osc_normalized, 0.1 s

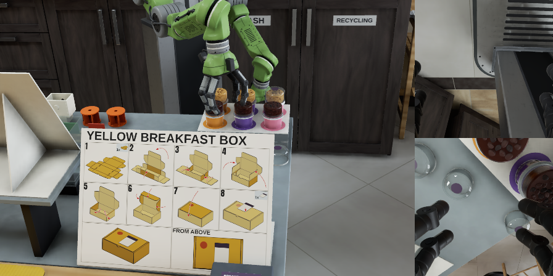R 493 -239 942, 14 1 -99, -6 100 0, 72, tips 19 -44 146, 18 44 147, -18 45 147, -18 -44 147. L 77 189 599, -25 0 -97, 0 -100 0, 126, tips 18 74 147, 18 -74 147, -18 -74 147, -18 74 147. Base. Camera 1596 -1004 1604, -73 47 -50, 56 83 -5

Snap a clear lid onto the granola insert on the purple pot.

[0.015, -0.093, -0.104, 0.005, -0.006, 0.098, -0.15, 0.000, 0.000, 0.000, 0.000, 0.000, 0.000, 0.000, 0.000, 0.000, 0.000, 0.000, 0.000, 0.000, 0.000, 0.000, 0.000, 0.000, 0.000, -1.00, 0.000, 0.000, 0.000, 0.000, 0.000, 0.000, 0.000, 0.000, 0.000, 0.000, 0.000, 0.000, 0.000, 0.000, 0.000]
